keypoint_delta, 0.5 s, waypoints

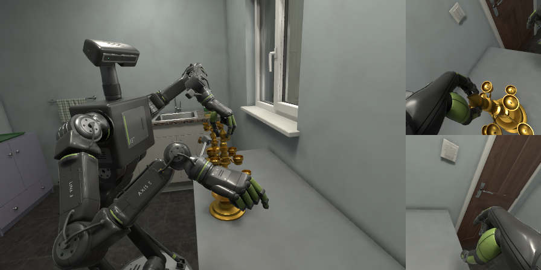R 96 322 436, 46 89 6, 75 -35 -56, 41, tips 15 8 124, 15 85 125, 6 43 74, -10 40 66, -22 39 60. L 60 223 754, 0 100 -1, -94 0 35, 23, tips 15 -28 124, 24 -66 126, 6 -66 125, -10 -41 57, -22 -41 52. Base. Camera 572, -2 28 96, 100 8 0

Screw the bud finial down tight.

R500500500500500500499500500t500500500i500500500m500500500r500500499l500500500 L501499501528501509474500489t500488497i498508498m500505498r500498498l500500499 B500500500
